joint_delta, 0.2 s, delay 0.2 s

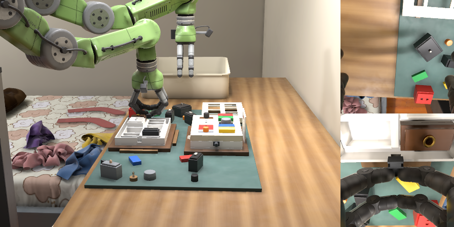R joints -50 -3 42 59 154 106 18, 362 188 48, 1 22 -98, -100 3 0, 3, tips 18 -10 131, 18 9 130, -18 5 130, -18 -6 129. L joints 25 -10 66 53 54 -141 119, 471 380 150, 0 0 -100, 0 -100 0, 126, tips 18 74 147, 18 -74 147, -18 -74 147, -18 74 147. Torso joints 778. Base. Camera 495 -1186 430, -5 96 -27, 100 5 -2

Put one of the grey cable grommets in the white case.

R499502496498502494503497t500506497i500491495m500492496r500507496 L500501499500500500500500 B500500500
